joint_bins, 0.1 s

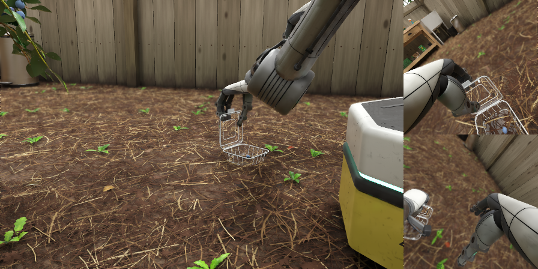R joints 89 47 -89 103 -125 67 -93, 621 -77 346, 0 0 -100, 100 0 0, 104, tips 9 -10 133, 25 112 135, 7 113 135, -11 113 131. L joints 30 14 -47 77 -13 -69 73, 700 104 128, 16 5 -99, -95 -26 -17, 37, tips 14 -24 134, 25 -77 135, 6 -77 135, -11 -78 132. Torso joints 134. Camera -268 798 407, 83 -49 -27, -51 -86 1

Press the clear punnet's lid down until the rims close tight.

128 128 128 128 128 128 128 255 128 128 128 128 128 128 128 128 128 128 128 128 123 128 126 135 126 123 128 139 128 130 128 128 126 128 128 125 128 128 126 128 128
